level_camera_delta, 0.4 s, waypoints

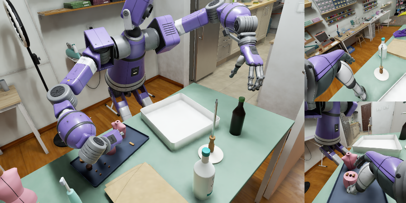R -251 585 602, -44 74 51, 76 -1 65, 69, tips 15 5 124, 24 89 125, 7 89 125, -10 41 66. L 322 372 668, -25 97 -7, -29 0 96, 96, tips 15 12 123, 21 -106 124, 4 -106 125, -13 -107 122. Base. Camera 661, -5 55 84, 100 9 0

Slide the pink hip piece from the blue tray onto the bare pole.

R492539509500500500501t500500500i500500500m500500500r500500500 B500500500
